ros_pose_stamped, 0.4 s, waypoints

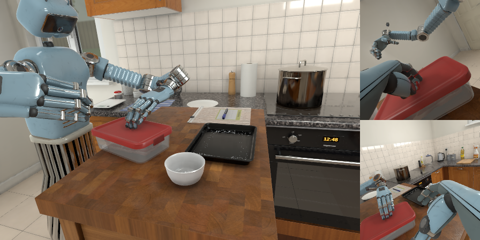R 447 -392 231, -41 64 -65, 84 54 0, 108, tips 16 23 126, 25 155 127, 7 155 127, -11 156 122, -28 156 103. L 463 -49 72, -18 -17 -97, 29 93 -21, 23, tips 24 -116 100, 25 -155 127, 6 -157 126, -12 -156 122, -28 -156 103. Camera 847 -726 339, -31 89 -33, 95 31 -6
right_pose: {position: {x: 0.4468, y: -0.3925, z: 0.2306}, orientation: {x: -0.437, y: -0.795, z: -0.203, w: 0.368}}
right_gripper: {position: 0.1080}
right_thumb: {thumb_x: 0.0161, thumb_y: 0.0228, thumb_z: 0.1263}
right_index: {index_x: 0.0249, index_y: 0.1552, index_z: 0.1273}
right_middle: {middle_x: 0.0065, middle_y: 0.1551, middle_z: 0.1273}
right_ring: {ring_x: -0.0114, ring_y: 0.1559, ring_z: 0.1224}
right_little: {little_x: -0.0280, little_y: 0.1559, little_z: 0.1030}
left_pose: {position: {x: 0.4629, y: -0.0492, z: 0.0721}, orientation: {x: -0.153, y: -0.981, z: 0.097, w: 0.075}}
left_gripper: {position: 0.0232}
left_thumb: {thumb_x: 0.0240, thumb_y: -0.1162, thumb_z: 0.0995}
left_index: {index_x: 0.0249, index_y: -0.1552, index_z: 0.1272}
left_middle: {middle_x: 0.0065, middle_y: -0.1566, middle_z: 0.1262}
left_ring: {ring_x: -0.0119, ring_y: -0.1557, ring_z: 0.1223}
left_little: {little_x: -0.0279, little_y: -0.1556, little_z: 0.1031}

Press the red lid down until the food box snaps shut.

right_pose: {position: {x: 0.4480, y: -0.3951, z: 0.2295}, orientation: {x: -0.438, y: -0.794, z: -0.204, w: 0.368}}
right_index: {index_x: 0.0249, index_y: 0.1553, index_z: 0.1273}
right_middle: {middle_x: 0.0066, middle_y: 0.1551, middle_z: 0.1273}
right_ring: {ring_x: -0.0114, ring_y: 0.1558, ring_z: 0.1225}
left_pose: {position: {x: 0.4710, y: -0.0359, z: 0.1202}, orientation: {x: -0.107, y: -0.985, z: 0.079, w: 0.114}}
left_gripper: {position: 0.0223}
left_thumb: {thumb_x: 0.0247, thumb_y: -0.1163, thumb_z: 0.0996}
left_index: {index_x: 0.0251, index_y: -0.1547, index_z: 0.1278}
left_middle: {middle_x: 0.0054, middle_y: -0.1540, middle_z: 0.1275}
left_ring: {ring_x: -0.0118, ring_y: -0.1558, ring_z: 0.1222}
left_little: {little_x: -0.0278, little_y: -0.1559, little_z: 0.1035}
